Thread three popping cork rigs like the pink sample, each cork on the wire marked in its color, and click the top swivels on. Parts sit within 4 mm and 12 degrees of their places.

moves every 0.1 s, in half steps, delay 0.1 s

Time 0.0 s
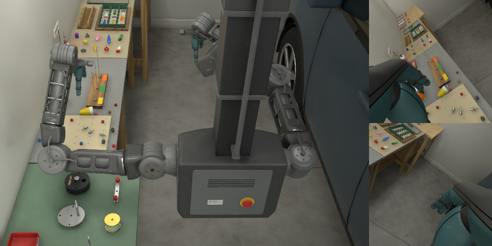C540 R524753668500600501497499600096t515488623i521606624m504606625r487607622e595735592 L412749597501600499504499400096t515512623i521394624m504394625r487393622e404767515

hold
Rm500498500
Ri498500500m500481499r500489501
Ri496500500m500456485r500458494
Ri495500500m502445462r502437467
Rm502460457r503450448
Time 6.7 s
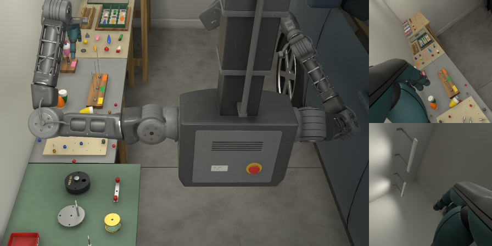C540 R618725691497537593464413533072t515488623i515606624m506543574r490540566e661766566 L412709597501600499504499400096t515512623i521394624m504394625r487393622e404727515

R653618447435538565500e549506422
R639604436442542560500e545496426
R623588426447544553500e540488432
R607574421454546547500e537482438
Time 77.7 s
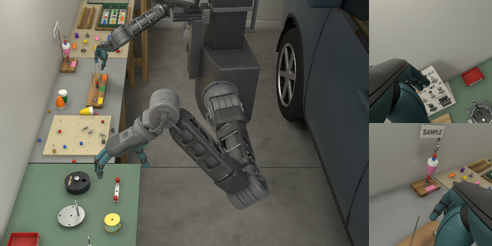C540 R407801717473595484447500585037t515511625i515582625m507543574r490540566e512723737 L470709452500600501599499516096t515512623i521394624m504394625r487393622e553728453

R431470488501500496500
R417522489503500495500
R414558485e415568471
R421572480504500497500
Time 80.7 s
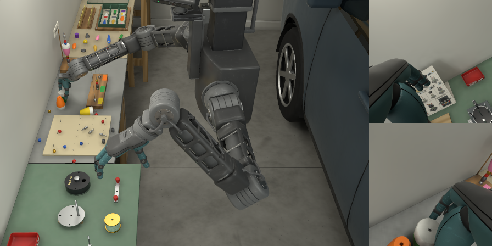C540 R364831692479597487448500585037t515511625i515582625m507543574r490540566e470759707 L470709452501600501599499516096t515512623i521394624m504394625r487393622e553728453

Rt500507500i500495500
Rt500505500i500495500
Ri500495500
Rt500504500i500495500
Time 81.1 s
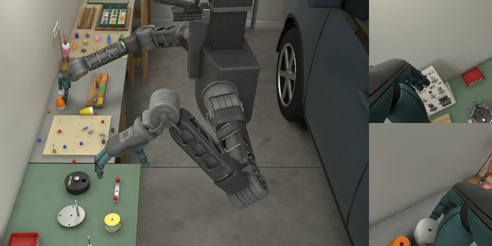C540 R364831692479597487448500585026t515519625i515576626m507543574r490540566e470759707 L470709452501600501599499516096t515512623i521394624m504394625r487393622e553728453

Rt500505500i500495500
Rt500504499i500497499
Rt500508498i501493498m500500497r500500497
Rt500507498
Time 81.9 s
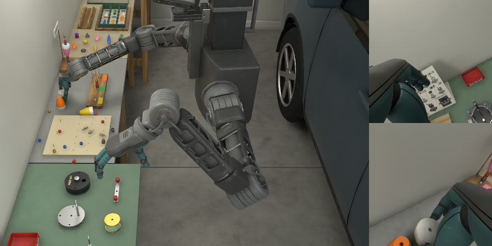C540 R364831692479597487448500585021t515522625i515573625m507543570r490540562e470759707 L470709452501600501599499516096t515512623i521394624m504394625r487393622e553728453

hold
R500498500m500500497r500501498
R500492502
R503484504
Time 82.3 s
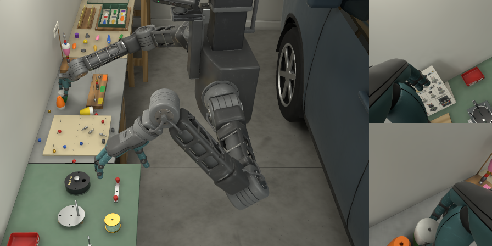C540 R364831692479597487448500585021t515522625i515573625m507543566r490541559e470759707 L470709452501600501599499516096t515512623i521394624m504394625r487393622e553728453

R507468507m500501499r500501499
R516454509
R534434516
R550420519
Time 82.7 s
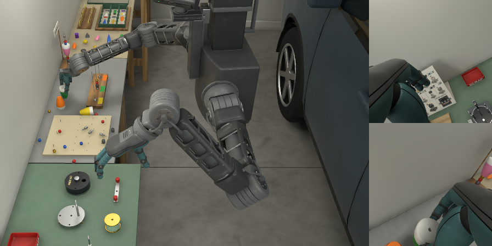C540 R366823694479597487448500585022t515522625i515573625m507544565r490542558e472757710 L470709451500600501599499516096t515512623i521394624m504394625r487393622e553728453

R563416521e550448562
R571420521
R575424523500500498500
R580428524
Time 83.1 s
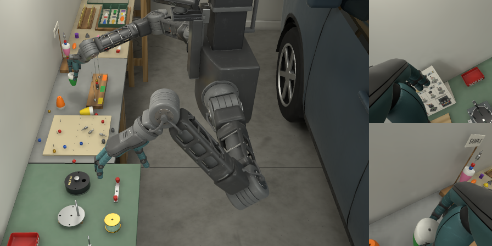C540 R380806698479597488448499585022t515522625i515573625m507544565r490542558e482747723 L470709452500600501599499516096t515512623i521394624m504394625r487393622e553728453

R580432526
R582436527
R587442533
R587448539
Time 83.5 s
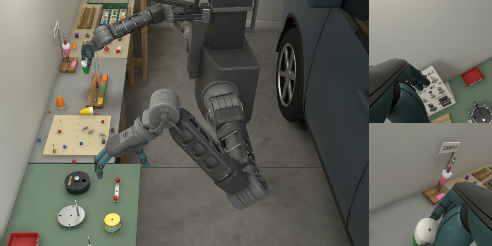C540 R397793704479597488448499585022t515522625i515573625m507544565r490542558e497736733 L470709452500600501599499516096t515512623i521394624m504394625r487393622e553728453

R577450553
R558452562
R522460555
R489470539
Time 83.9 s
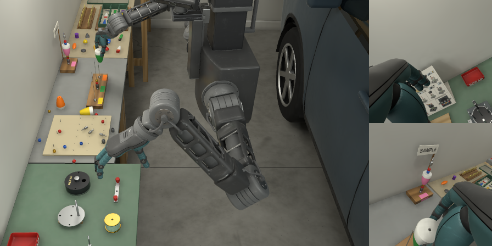C540 R411782715479597488448500585022t515522625i515573625m507544565r490542558e514721738 L470709452500600501599499516096t515512623i521394624m504394625r487393622e553728453

R475484517
R480494502
R489500496
hold
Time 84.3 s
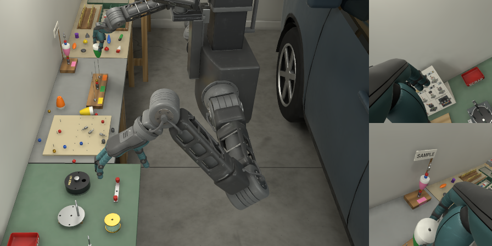C540 R407779718480597487448500585022t515522625i515573625m507544565r490542558e514721738 L470709452501600501599499516096t515512623i521394624m504394625r487393622e553728453

hold
hold
R493500495
R486502490
R479506486
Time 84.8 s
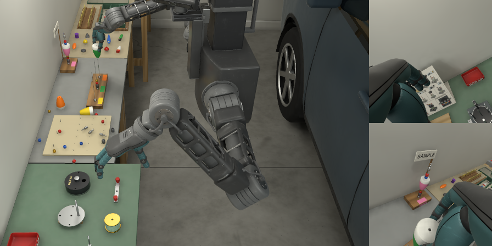C540 R406779717480597487448500585022t515522625i515573625m507544565r490542558e513722737 L470709452501600501599499516096t515512623i521394624m504394625r487393622e553728453

R479510486
R484512489
R493512495
R500512500
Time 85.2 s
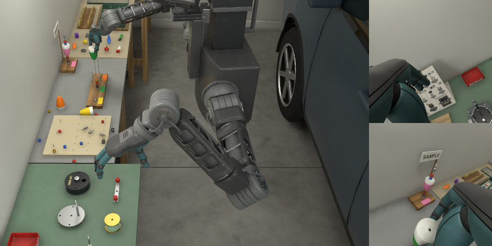C540 R402781715480597487448500585022t515522625i515573625m507544565r490542558e509725737 L470709452501600501599499516096t515512623i521394624m504394625r487393622e553728453

R500512500
R500514500
R500514500
hold
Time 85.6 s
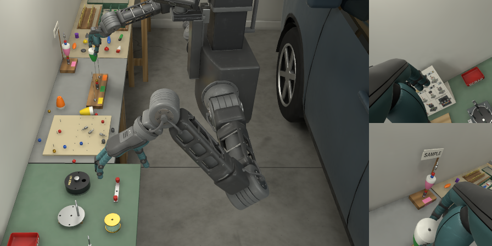C540 R402784714480597487448500585022t515522625i515573625m507544565r490542558e508726737 L470709452501600501599499516096t515512623i521394624m504394625r487393622e553728453

hold
R500500500
hold
R500502500
R500512500
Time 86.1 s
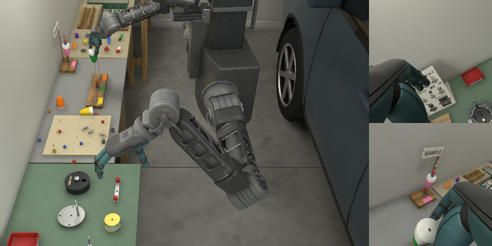C540 R402785714480597487448500585022t515522625i515573625m507544565r490542558e508726737 L470709452501600501599499516096t515512623i521394624m504394625r487393622e553728453

R500528500
R500552500
R500574500
R500586500
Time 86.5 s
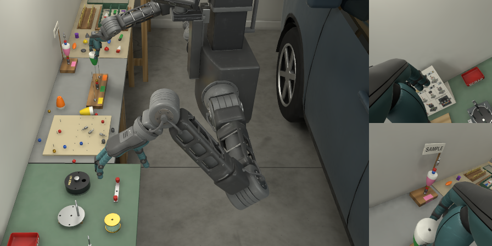C540 R402790715480597487448500585022t515522625i515572625m507544565r490542558e507727736 L470709452501600501599499516096t515512623i521394624m504394625r487393622e553728453

R500584500
R500568500
R500550500
R500532500
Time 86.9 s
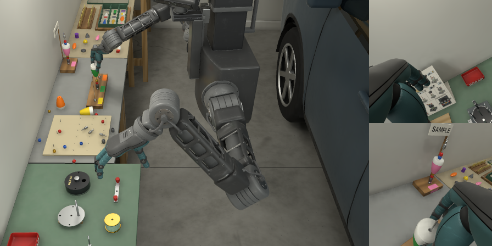C540 R402807715480597487448500585022t515522625i515572625m507544565r490542558e504732736 L470709452501600501599499516096t515512623i521394624m504394625r487393622e553728453

R500518500
R500508500
hold
hold
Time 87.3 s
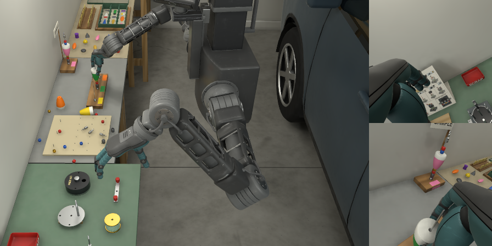C540 R402812715479597487448500585022t515522625i515572625m507544565r490542558e503733735 L470709452501600501599499516096t515512623i521394624m504394625r487393622e553728453

Rt501504499i500496499
Rt500499500i500499500
Rt500498500i500502500
Rt500496500i500504500
Rt500492500i500509500m500500502r500499502
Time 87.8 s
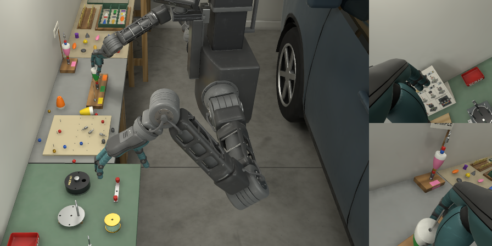C540 R402812715479597487448500585024t515520625i515573625m507544565r490542558e503733735 L470709452501600501599499516096t515512623i521394624m504394625r487393622e553728453

Rt500493500i500506500m500499505r500499505
Rt500496500m500500506r500499506
Rm500500506r500499505
R503498504r500499503
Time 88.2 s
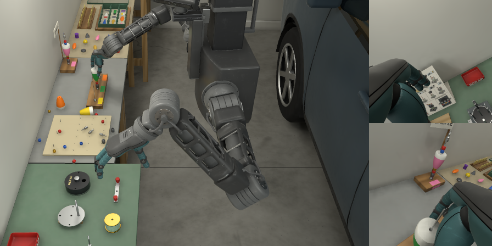C540 R402812715480597487448500585034t515513625i515580625m507544569r490541562e503733735 L470709452501600501599499516096t515512623i521394624m504394625r487393622e553728453

R509494506m500500503r500500502
R521492512
R532488520t500501500r500500501
R539486523
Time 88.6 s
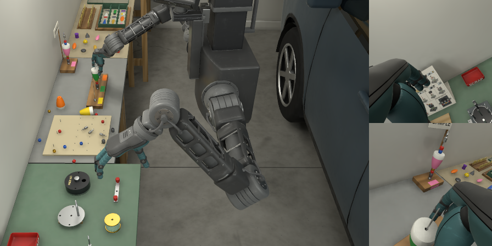C540 R404811716479597488448500585035t515513625i515580625m507544574r490540566e505731736 L470709452500600501599499516096t515512623i521394624m504394625r487393622e553728453

R537486522
R525490514
R511496506
hold
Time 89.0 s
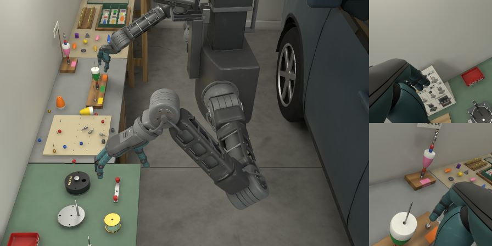C540 R411808720479597488448500585034t515513625i515580625m507544574r490540566e511725737 L470709452500600501599499516096t515512623i521394624m504394625r487393622e553728453

hold
hold
R504500501t500511500i500488500
R512502498
R522508486t500511500i500488500
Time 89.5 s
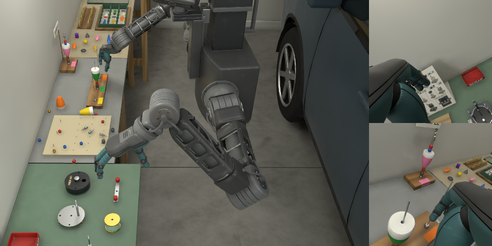C540 R412808720480597487448500585030t515516625i515578625m507544574r490540566e512724737 L470709452500600501599499516096t515512623i521394624m504394625r487393622e553728453

R526514465t500503499i500497499
R524520434t500503499i500496499m500500498r500500498
R519524407t500501500i500498500m499500500r500500499
R507524393t500503500i500497500m500500499r500500499
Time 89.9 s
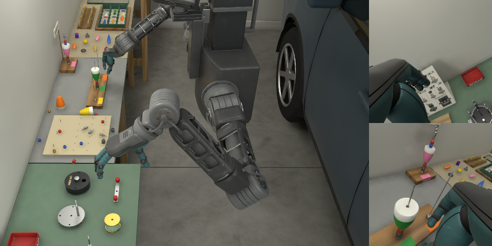C540 R417811713479597488448500585015t515525624i515567625m507544574r490540566e512724737 L470709452501600501599499516096t515512623i521394624m504394625r487393622e553728453

R494520389m500500498r500500498
R483518389i500499500m500500501r500500501e437568477
R480518390500498500500t500503500i500498500m500499500r500501500
R478516390498494502500t500502500i500499500m500500502r500500502
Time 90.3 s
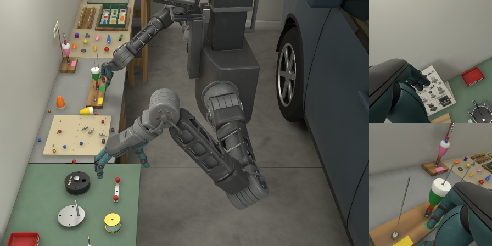C540 R417815691480597487448500585011t515528624i515564625m507544572r490540564e501737734 L470709452501600501599499516096t515512623i521394624m504394625r487393622e553727453

R480518390496492503500t500503500i500498500m500500499r500500499
R478516392497492505500t500499500i500502500m500500501r500500501
R478516392497492505500r500500501e440556448
R480518390497490505500
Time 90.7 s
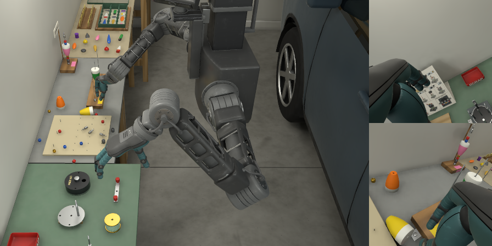C540 R412819668478596485444500583008t515530624i515564625m507543573r490540565e489750726 L470709452501600501599499516096t515512623i521394624m504394625r487393622e553728453

R482518391497490505500
R484520391497490505500
R486520391497492505500
R488522390497490505500e456540427
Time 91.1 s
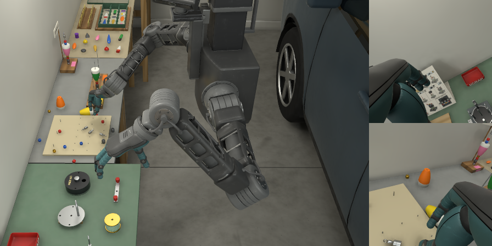C540 R408822645476595481438500579011t515529624i516565625m507543574r490540566e477761713 L470709452501600501599499516096t515512623i521394624m504394625r487393622e553728453

R489526394497490505500e460534428
R488528413
R490528435498496502500
R491524461
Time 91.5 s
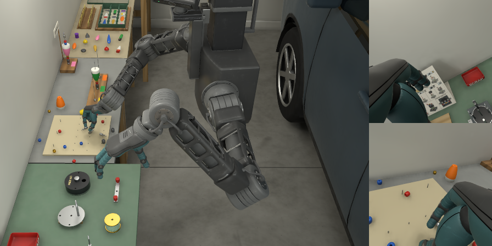C540 R406828623475594478434500575011t515529624i516565625m507543574r490540566e469769698 L470709451501600501599499516096t515512623i521394624m504394625r487393622e553728453

R494520481
R497512494
hold
hold
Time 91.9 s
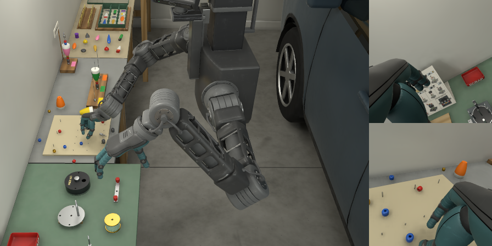C540 R404832618474594478433499574011t515529624i516565625m507543574r490540566e468772692 L470709452501600501599499516096t515512623i521394624m504394625r487393622e553728453

R500500500
hold
R495504495
R488510488
R480520479498500498500
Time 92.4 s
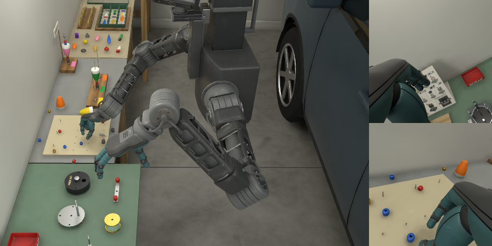C540 R403832617474594478433499574011t515529624i516565625m507543574r490540566e468773692 L470709452501600501599499516096t515512623i521394624m504394625r487393622e553728453

R476526478
R483526485
R493522493
R498516498
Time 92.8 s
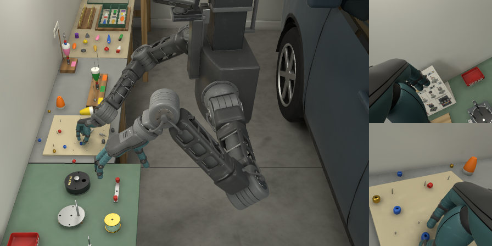C540 R400837613475594477433501574011t515529624i516565625m507543574r490540566e467775687 L470709451501600501599499516096t515512623i521394624m504394625r487393622e553728453

R498510500e497498496
Re496496499
hold
hold
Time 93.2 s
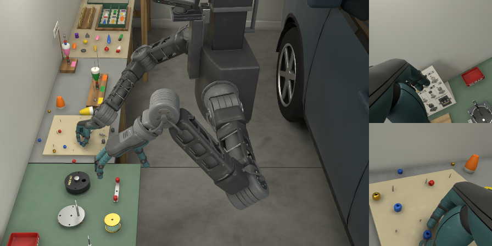C540 R399839613475594477433500574011t515529624i516565625m507543574r490540566e467775686 L470709452500600501599499516096t515512623i521394624m504394625r487393622e553728453

hold
Rt500505500i500497500
hold
R500502500i500497500
Rt500504500i500497500
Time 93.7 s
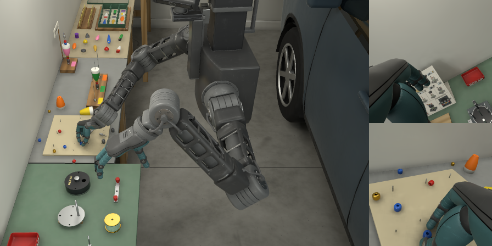C540 R399839613475594477433501574006t515533624i516563625m507543574r490540566e467775686 L470709452501600501599499516096t515512623i521394624m504394625r487393622e553728453

Ri500497500
Rt500504500i500497500
Rt500501500i499500500
R500500500t500503499i500498499m500500499r500500499
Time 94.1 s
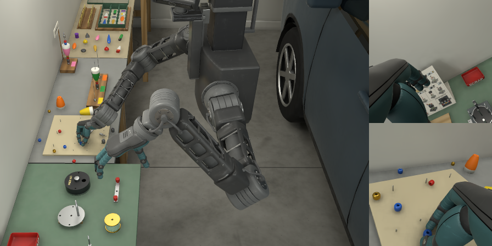C540 R399839613475594477433501574003t515535625i515561625m507543574r490540566e467775686 L470709452501600501599499516096t515512623i521394624m504394625r487393622e553728453

Rm500500497r500500497
Rt500504499i501496499
Rm500500497r500500497
hold
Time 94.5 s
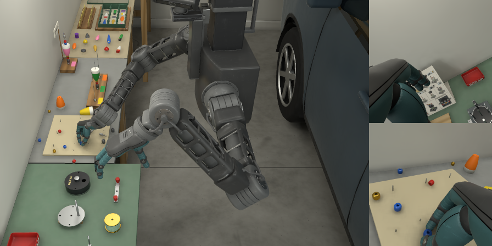C540 R399839613475594477433501574002t515535624i516561625m507543571r490540563e467775686 L470709452501600501599499516096t515512623i521394624m504394625r487393622e553728453

hold
R501494504m500500499
R503486508
R506474521
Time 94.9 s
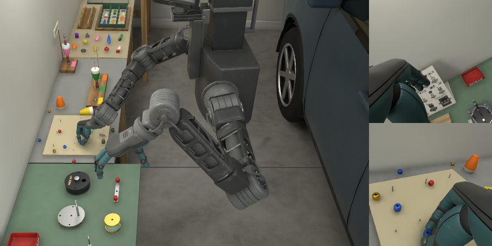C540 R399838614475594477433501574002t515535624i516560625m507544570r490540562e467775686 L470709451501600501599499516096t515512623i521394624m504394625r487393622e553728453

R509464537
R514458563500502500500
R520456586500504500500e526464576
R525460599500506500500e534456585
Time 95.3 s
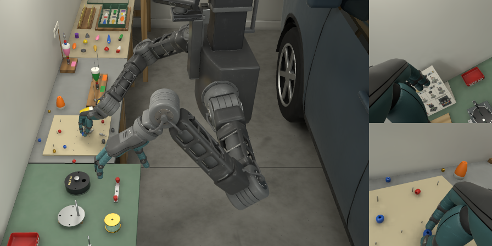C540 R402831623475594477434500575002t515535624i516560625m507544569r490540562e469772694 L470709451500600501599499516096t515512623i521394624m504394625r487393622e553728453

R525464603500506500500e542454584
R525468601500504500500e548452581
R525464601500504500500e551446576
R523458602500506500500e554440571
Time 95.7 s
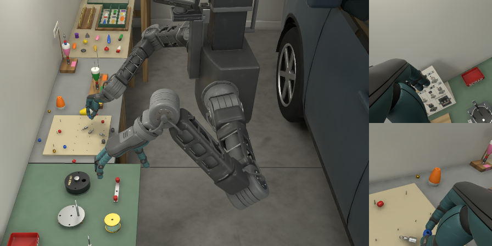C540 R407823645474594478436500577002t515535624i516560625m507544569r490540562e477762712 L470709451500600501599499516096t515512623i521394624m504394625r487393622e553728453

R521456600500506500500
R520454598500506498500
R520450596502506498500t502504499r500501499
R518448596502506500500
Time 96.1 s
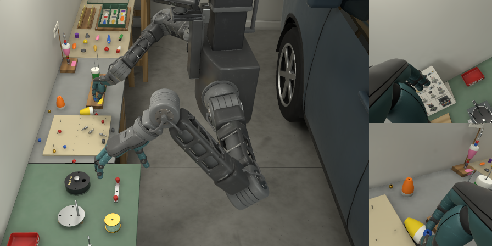C540 R411814665473594479440501580002t515535624i516560625m507544569r490540562e489749726 L470709452500600501599499516096t515512623i521394624m504394625r487393622e553728453

R514448597500504500500
R508450600500504500500
R504452601500506500500
R501454602500506500500
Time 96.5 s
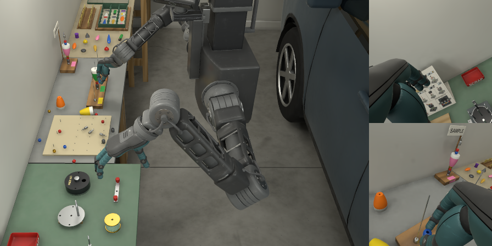C540 R414803686472594480443500582002t516535624i516560625m507544569r490541561e503734735 L470709452500600501599499516096t515512623i521394624m504394625r487393622e553728453

R497458602500506500500
R491458603500506500500
R486460598
R482466579500504500500
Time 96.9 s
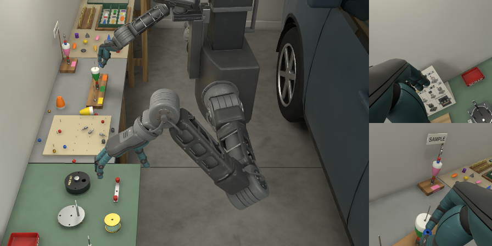C540 R412794707472594481446501584002t516535624i516560625m507544569r490541561e514721738 L470709452500600501599499516096t515512623i521394624m504394625r487393622e553728453

R478476557
R476486527
R479494508
R487498498
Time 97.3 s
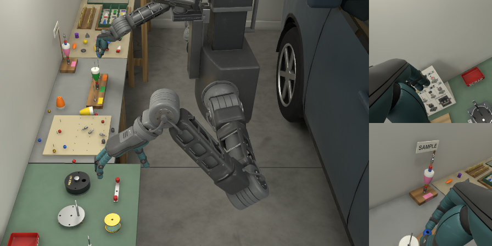C540 R408790717471594481447501585002t516535624i516560625m507544569r490541561e517718738 L470709452500600501599499516096t515512623i521394624m504394625r487393622e553728453

hold
hold
hold
R495500495
R490502492
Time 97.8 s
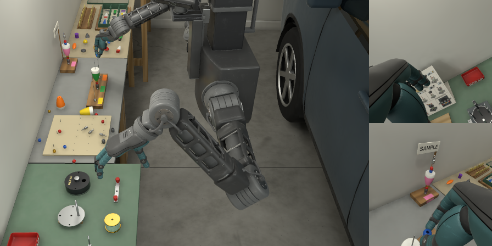C540 R407790717471594482447501585002t516535624i516560625m507544569r490541561e516719738 L470709452501600501599499516096t515512623i521394624m504394625r487393622e553728453

R483508487
R483512485
R488512490
R495510497
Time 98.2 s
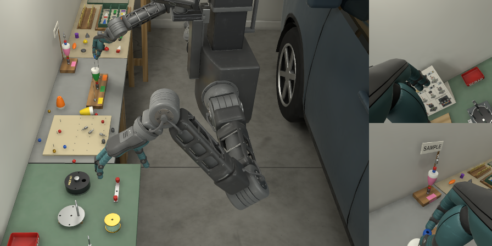C540 R404791715471594482447501585002t516535624i516560625m507544569r490541561e512722737 L470709452501600501599499516096t515512623i521394624m504394625r487393622e553728453

R500512500
R500512500
R500514500
R500516500t500504499
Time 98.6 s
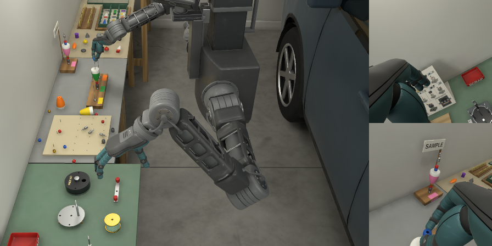C540 R403793714471594482447501585002t516535624i516560625m507544569r490541561e511724737 L470709452501600501599499516096t515512623i521394624m504394625r487393622e553728453

hold
hold
hold
R502516500
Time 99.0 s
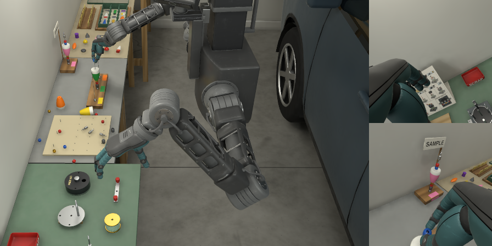C540 R403795714471594482447500585001t516536624i516561625m507544569r490541561e511724737 L470709452500600501599499516096t515512623i521394624m504394625r487393622e553728453

R502530500
R502544500
R502548500t499502499i500496499
R502540500
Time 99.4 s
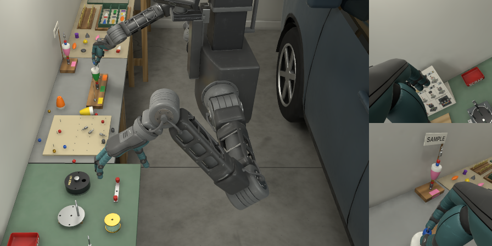C540 R403800714471594482447501585001t516536624i516561625m507544569r490541561e510726737 L470709452500600501599499516096t515512623i521394624m504394625r487393622e553728453

R502524500
R502510500
hold
hold
